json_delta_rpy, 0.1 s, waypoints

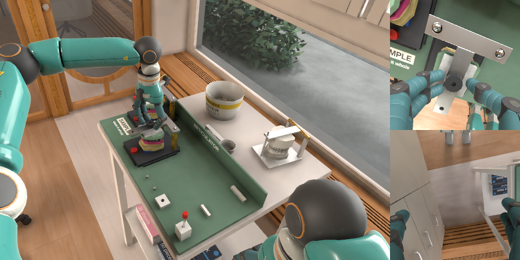R 436 -55 1081, 0 0 -100, 0 100 0, 126, tips 0 -75 146, 12 74 147, -12 74 147. L 428 526 989, 0 0 -100, 45 -89 0, 30, tips 0 24 145, 12 -23 147, -12 -23 147. Camera 238 -143 1553, 35 68 -65, 91 -40 7

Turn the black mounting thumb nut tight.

{"right": {"rotation": {"roll": 0.0, "pitch": 0.0, "yaw": -0.2}}, "left": {"position": {"x": 1.0, "y": 0.6, "z": 0.0}, "rotation": {"roll": 0.0, "pitch": 0.0, "yaw": 29.0}, "thumb": {"thumb_x": 0.0, "thumb_y": -0.7, "thumb_z": 0.0}, "index": {"index_x": 0.0, "index_y": -0.4, "index_z": 0.0}, "middle": {"middle_x": 0.0, "middle_y": -0.8, "middle_z": -0.1}}}
